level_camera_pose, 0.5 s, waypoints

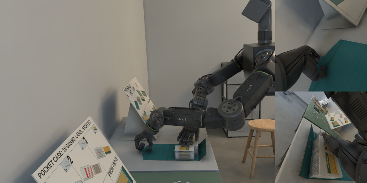R 215 514 1264, -8 99 -12, -53 -14 -83, 26, tips 47 87 62, 22 122 80, 4 129 85, -15 122 82, -34 103 71. L -6 532 1265, -1 100 -7, 86 -3 -52, 7, tips 14 -25 90, 14 -54 92, 5 -36 62, -8 -33 55, -18 -33 50. Base. Camera 532, -1 19 98, 100 7 0
R554628566492599488447486417026t500500500i500500500m500500500r500500500l500500500 L498633566499600493586497448007t500500500i500500500m500500500r500500500l500500500 B500500500

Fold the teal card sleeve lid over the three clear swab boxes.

R554630567494599491446489417010t501500500m498486513 L499633566490600499585508448007t500501501i500502499r500500499
